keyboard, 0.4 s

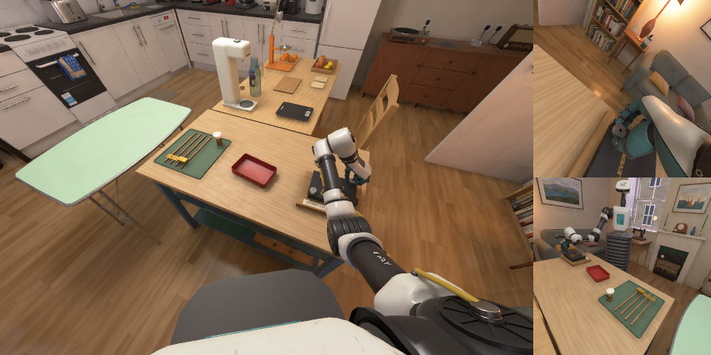R 358 585 449, 0 100 0, 96 0 -30, 19, tips 15 30 124, 24 64 125, 6 64 125, -10 40 63, -21 39 56. Base. Head -8 49. Camera 1425, 0 78 62, 100 0 0

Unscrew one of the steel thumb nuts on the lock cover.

> d1 s1 q48 x15 index 0 -1 0 ring 0 0 -3 little 0 0 -2
